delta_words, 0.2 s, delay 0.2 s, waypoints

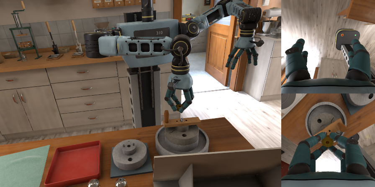R 120 341 580, 0 100 -1, -86 0 50, 8, tips 19 -13 131, 19 11 130, -19 6 130, -19 -9 131. L 482 289 865, 0 100 0, -96 0 -27, 112, tips 19 66 131, 19 -66 131, -19 -66 131, -19 66 131. Base. Camera 1288, -3 43 90, 100 7 0

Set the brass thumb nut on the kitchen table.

R left 90 away 50 cw 6 close 8t499505498i500490496m500492496r500512495 L left 1 tipaway 0 B500500500
